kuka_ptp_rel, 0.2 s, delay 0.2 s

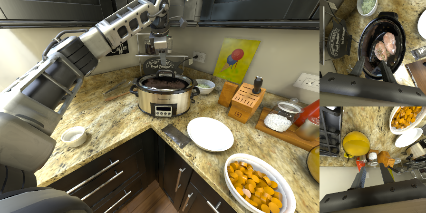R joints 2 78 37 130 89 -85 21, 390 -339 284, 68 19 -71, -27 96 0, 40. L joints 103 36 -74 66 -109 94 -41, 625 288 302, 47 10 -88, -80 -37 -47, 45. Torso joints 464. Base. Head 28 36. Camera 117 41 437, 71 38 -59, 47 -88 0

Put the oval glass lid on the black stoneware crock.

R: PTP_REL {A1 0.00, A2 0.05, A3 -0.03, A4 0.00, A5 0.00, A6 0.04, A7 0.03}
L: PTP_REL {A1 -0.50, A2 2.89, A3 1.08, A4 12.79, A5 1.89, A6 3.66, A7 9.37}
